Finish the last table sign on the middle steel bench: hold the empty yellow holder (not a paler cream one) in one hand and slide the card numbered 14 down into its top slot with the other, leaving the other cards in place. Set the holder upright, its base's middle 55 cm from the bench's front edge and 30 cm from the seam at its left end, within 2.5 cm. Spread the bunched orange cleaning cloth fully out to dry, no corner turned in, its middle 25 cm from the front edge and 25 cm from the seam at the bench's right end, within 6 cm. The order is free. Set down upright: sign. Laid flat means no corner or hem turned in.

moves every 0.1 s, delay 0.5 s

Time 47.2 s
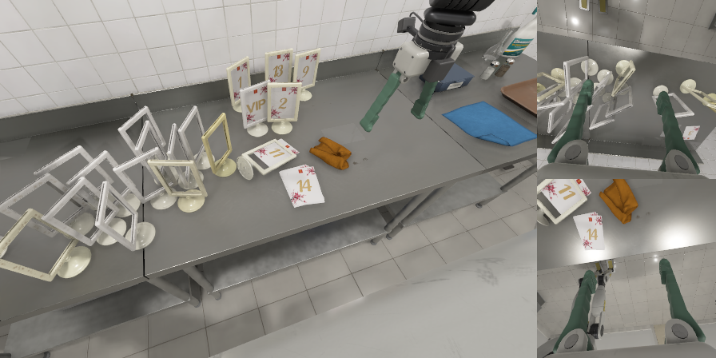C554 R572588359500600500595500531124e623480313 L367585294500600500405500469124e355482225

hold
R500501500 L500499500
R500504500e499502501 Le500502499
R500508500e499506501 L500499500e500505498
R500511500499500500500e500510502 Le500507497
R500513500e500512502 L500498500e500509496
R500514500e501514501 Le501510496
R500516499e501517501 Le501512497
R500517500e502519501 Le502513497
R500519500e502520501 Le503514497
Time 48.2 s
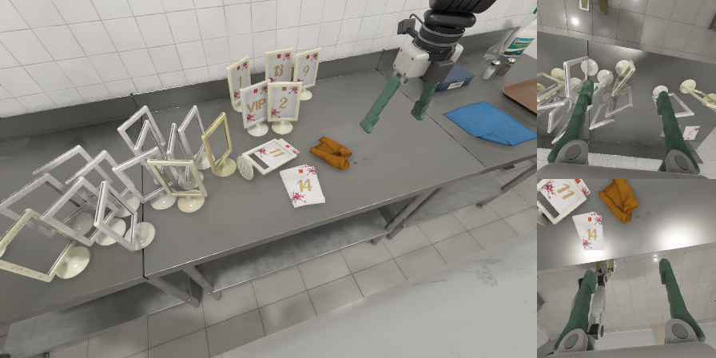C554 R573588359500600500595500531124e623481313 L367584294500600500405500469124e355482225

R500520500e501521501 Le504514497
R500520500e501521501 Le504513498
R500520500e501520501 L500500500e504513499
R500519500e501520501 Le505512499
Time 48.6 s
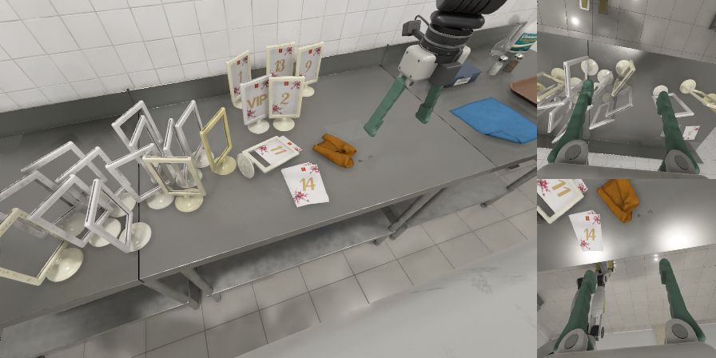C554 R574587355500600499595500531124e624479310 L368575290500600500405500469124e357478219

R500519500e501520500 Le505512499
R500517501e501518500 Le505511500
R500516500e501516500 L500500500e505510500
R500514500501500500500e501513500 Le504508500
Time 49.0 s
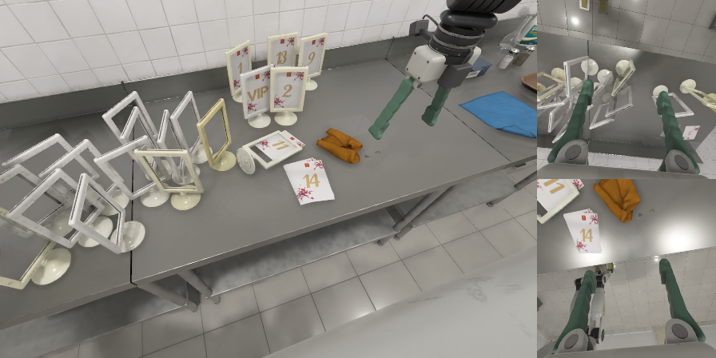C554 R575586351500600499595500531124e626478307 L369565286500600500405500469124e359474214

R500512500e500511500 L500501500e503507501
R500509500e500508500 L500501500e503505501
R500507500e499506500 L500502500e502504501
hold
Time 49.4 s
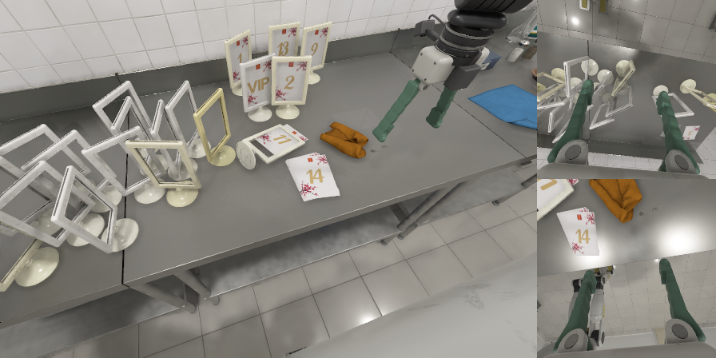C554 R576585349500600499595500531124e628477305 L370556283500600500405500469124e362470211

hold
hold
hold
R498503501500494501494 L502504509511509500495e494506476
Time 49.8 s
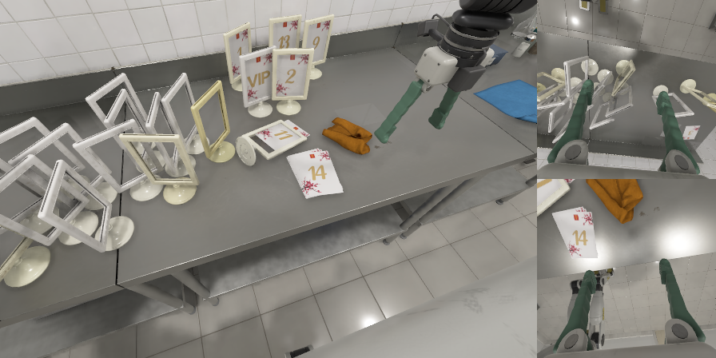C554 R576584347500600500595500531124e628477303 L371551282500600500405500469124e364469210

R495505501500489502489 L505507517522518499490e486516453
R494505500501487502500 L508507519527521499500e476532448
R493504500501486502490 L508506520528522499486
R493506501501486502500 L508507521528522499500e469559457
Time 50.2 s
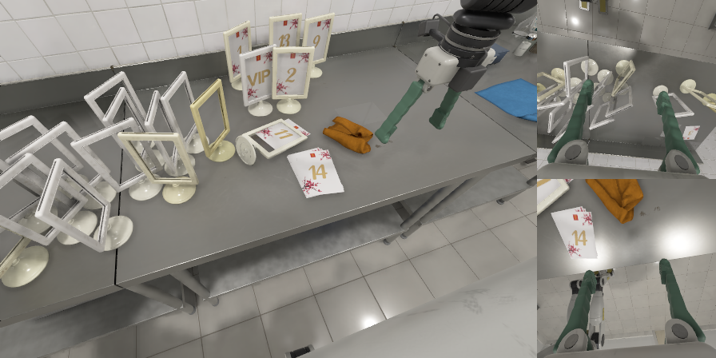C554 R576584347500600500595500531124e628476303 L371549282500600500405500469124e364468209

R494506502501487502494 L508507521527521498495e475561461
R496505502500489502500 L508505518523518499500e482554469
R497504501500491502500 L507503514519515499500e487548479
R497504501500492501494 L506503512517513499494e487555487
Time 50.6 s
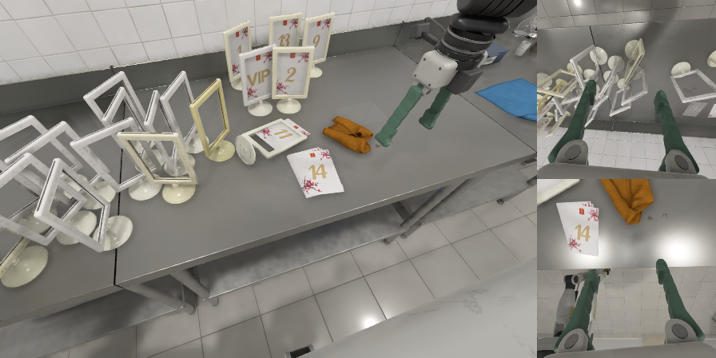C554 R575586347498600500590502543113e628477304 L373551288503597525401506490114e359474195

R497503501501493501500 L505503510514510499500e486562495
R497502501501495501500 L504503509511508500500e489560506
R498502500500496501500 L504502507508507500500e491563516
R499502500500496500500 L504502506507506500500e495563519
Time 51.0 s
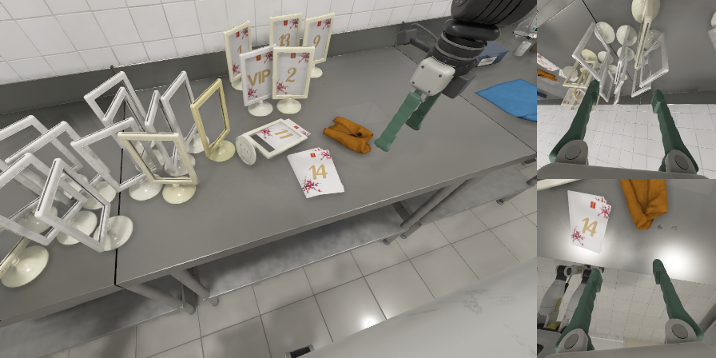C554 R572588348494600500579504561101e629478305 L376554297519579559404504526104e348498179

R499502501500496500500 L503503505507506500500e499549514
R498501501500496501500 L501503504507506500500e503537504
R498501500500495501494 L502502506509507500495e504532503
R497503500501492501500 L506503510516512500500e509547504
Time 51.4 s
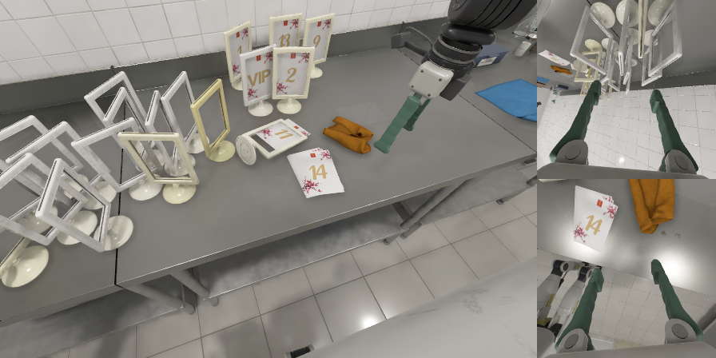C554 R571589348493600500573505569095e629479305 L379555301530566569409498541098e343523177

R495505501501490502489 L510504514522517500486e513555508
R494505502500488502500 L522504518523521507500e510538511
R494506502500487502494 L537503519522522516490e502514516
R496506501501488502500 L542500516518518521500e496497519
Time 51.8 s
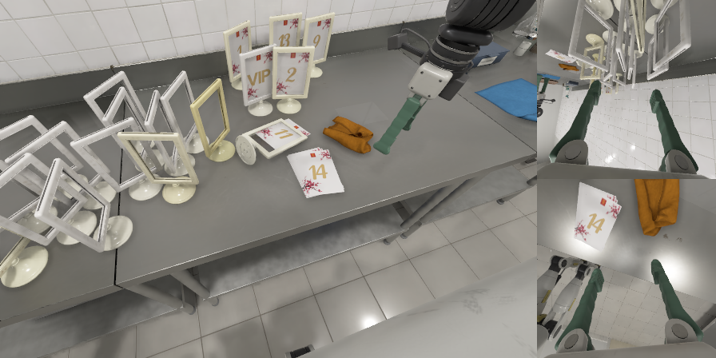C554 R570590348492600500568506573095e629479306 L380556303537557574413493549098e342546183

R497504500501490502500 L541499512513513521500e494491521
R496503500500490502494 L538498509510511520492e495493527
R495504501500490502500 L536499509510511520500e498498535
R495504502500490502500 L536499511510511520500e500500540
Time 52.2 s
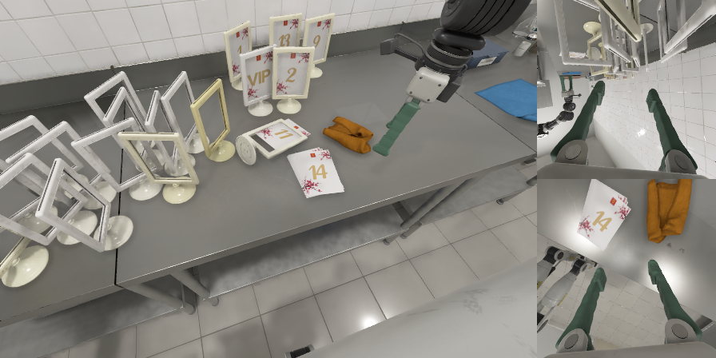C554 R568592349490599499555507583082e628480307 L387558310554537575431470565081e346564186

R496505501501490502495 L540499511510511521492e504504549
R495506500501489502500 L543499511511512523500e508503558
R493506500500488502495 L546499512512513525491
R492506501500487502500 L548500514512513526500
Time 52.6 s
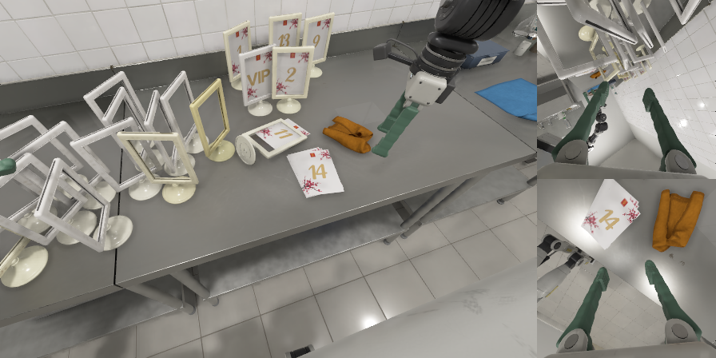C554 R566593349487599498541507591073e627480308 L404557315558541571459439568067e344562196

R492506501500487502495 L550500515513515526492
R492507501501487502500 L551502514513518526500e516473556
R492507500501487503495 L551504513513520526491e514462547
R491507499500486503500 L550506513514521526500e515460542
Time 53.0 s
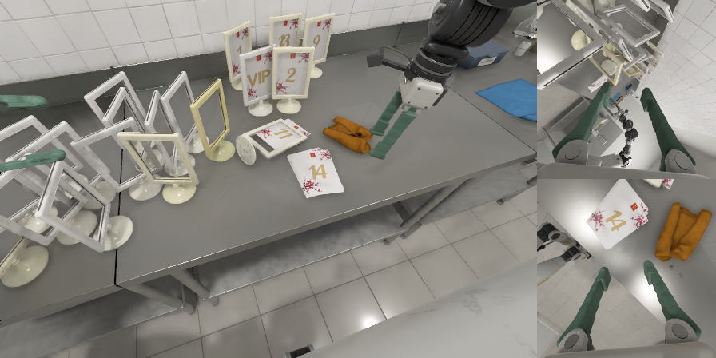C554 R564596349485599496525508597065e626481310 L422557320555548568494421561057e345564217

R490508499500486503496 L551508513514522525491e519460540
R488509500500487503500 L550509514513523524500e523458538
R488508500500487503495 L550509514513523525491e530460540
R489508499501487502500 L550508514513523525500e538464541
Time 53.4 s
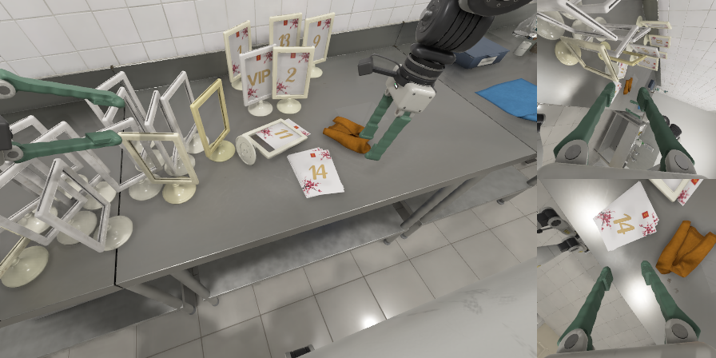C554 R560599350483598493505508600055e623482312 L444558326551556565540417540042e353556244

R489509499501487502496e494510510 L550508513513523524492e543464537
R489509499500486503500e498515511 L549510514513522524500e547470535
R489509499500486503496e497514510 L548514516512521522496e550483533
R489509500500487503500e493509509 L542524518509517517500e543500527
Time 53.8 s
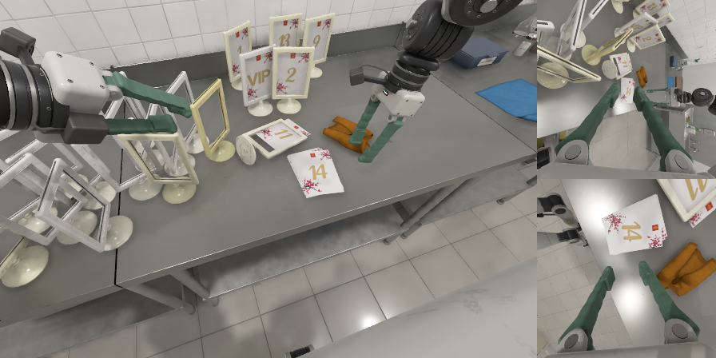C554 R556602349481598489484508598047e620484316 L466561332550563560577436504026e361538263

R488509499500487502496e490508510 L534533519507513512500
R487508499500487502500e492509510 L527539520505510507500
R488509499500487503496e494514510 L523543520503508504500
R489509500500486503500e495516510 L521545521502506502500
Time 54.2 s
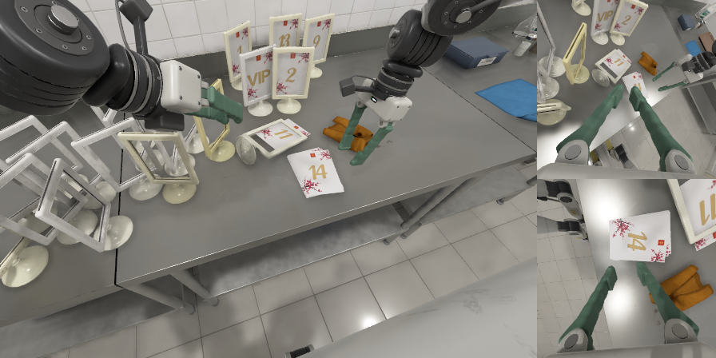C554 R551606349480597486464506593038e617487320 L488566338545569557589471465011e380523280

R489509500500486503496e493512509 L522545521502506502491
R488508499501487502500e490510509 L522545521502506502500
R488508499501487502495e490511509 L521545520502506502500
R489509499500487503500e491514509 L520545520502506501500
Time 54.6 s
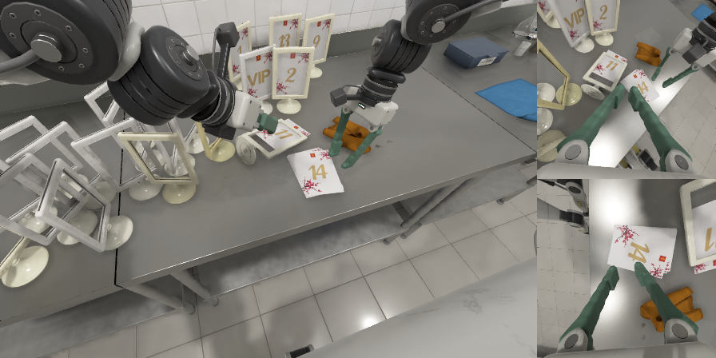C554 R546610349480596482446505584030e613491325 L502580347543572555584491446009e396526289

R491508499500488502500e493513508 L518539518502505501500
R495505499500493501500 L510522511
R498501500 L503507503
hold
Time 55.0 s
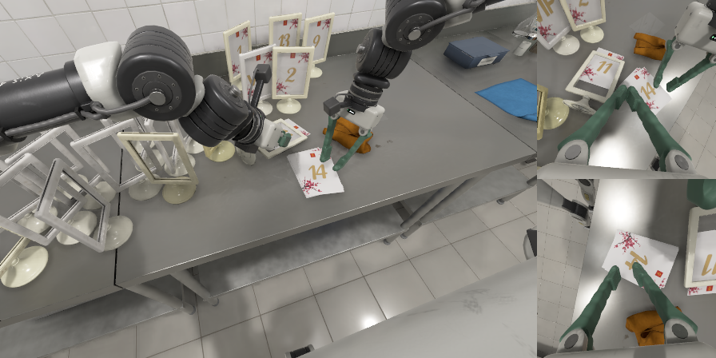C554 R541614349481596478430502571022e609497329 L512599356545572553578497438000e405538293

hold
R499510501 L504510506
R498520501 L507519511500500500500
R499519501 L507522510
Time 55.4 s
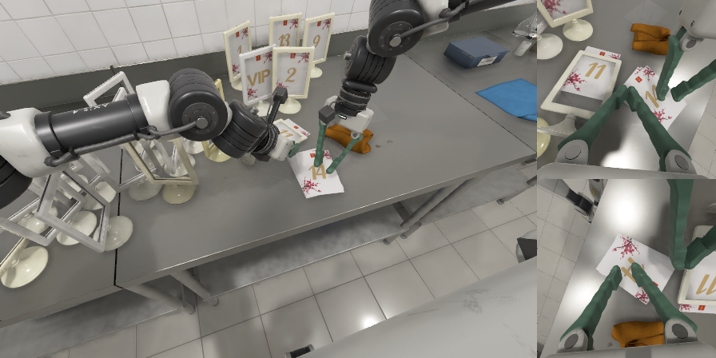C554 R537617348482595475420500560020e606502332 L518612362546572552574501433000e413547294

R499511501 L505517508
R500505500 L502513503
L501510500
L500506500
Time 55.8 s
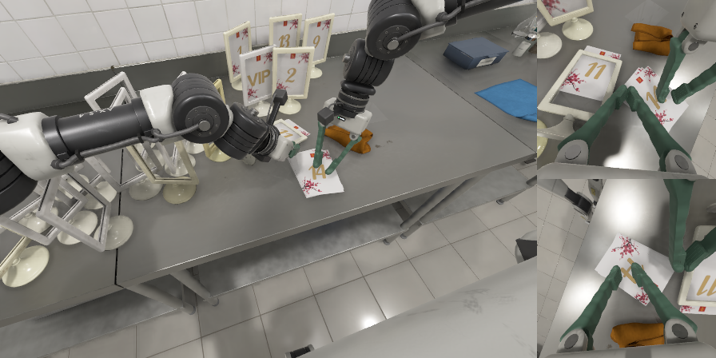C554 R537619349482595475421500561020e605503333 L519615363546572552574500433000e414548294

hold
hold
R500502500 L500503500
R500503500e504507501 L500504500
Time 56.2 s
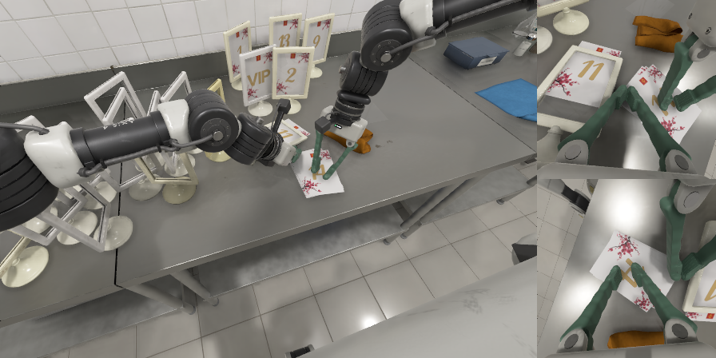C554 R537624349481595475420500561020e604506334 L521622366546572552574500433000e417553294

hold
R500503500
hold
hold
R500502500 L500505500
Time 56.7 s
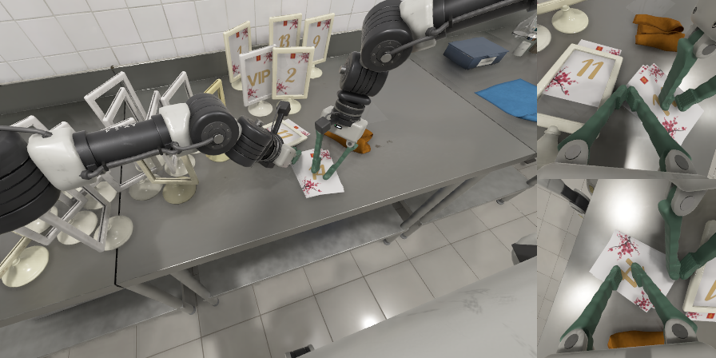C554 R537624349481595476421500561020e604506335 L521623366547572552574500433000e418554294

R501502499
R508502494
R516502488
R520502485
R520503484
R520503485
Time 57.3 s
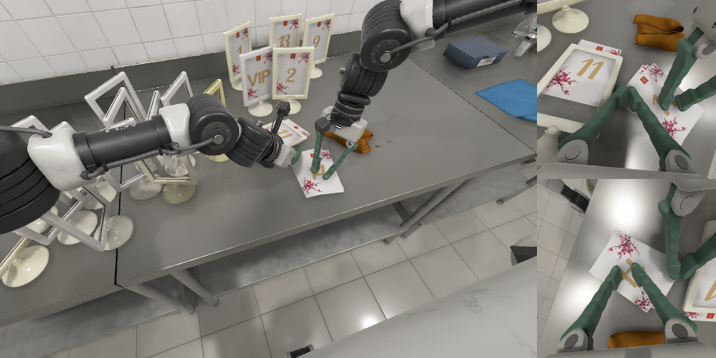C554 R537624349481595476421500561020e605507335 L521623366547572552574500433000e417554294

R521503485
R521504485
R522505486
R523505488499501499500
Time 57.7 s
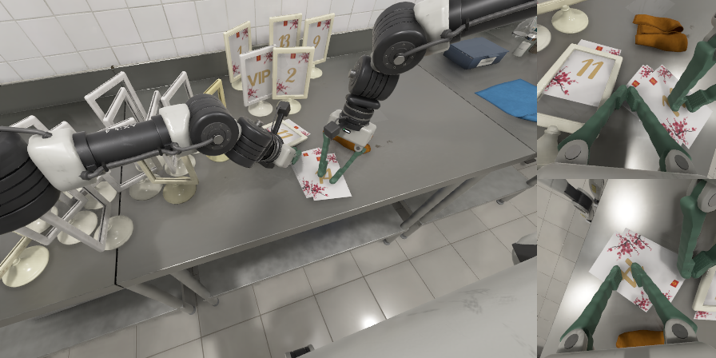C554 R542624345481595476421500561020e611507332 L521623366547572552574500433000e417554294

R524505491499503499500
R526504495499507500500
R529503498499512500500e532511479
R530503499499515499500e533513477
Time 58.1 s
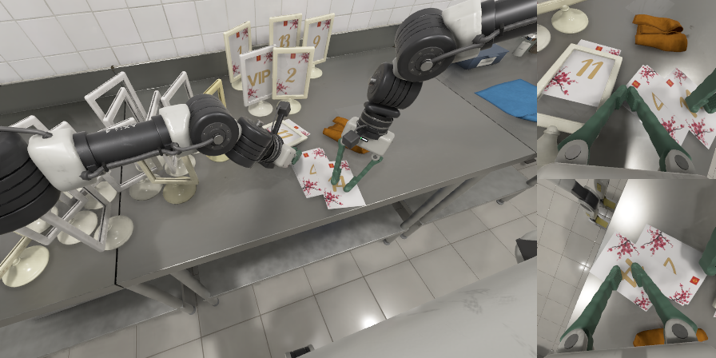C554 R550624339481595476421499561020e619507328 L521623366547571552574500433000e418554294

R529504499499517499500
R526504500500520500500
R522504501500523500500
R514504502499529499500
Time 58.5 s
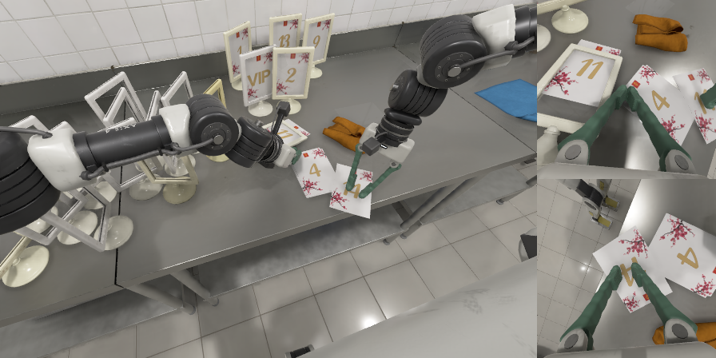C554 R560625335479595477424499565020e629508322 L521623366547571552574500433000e418554294

R505504503499534499500
R500504502500536500500
R500504503500537500500 L498502500
R500504503500538500500 L494485495
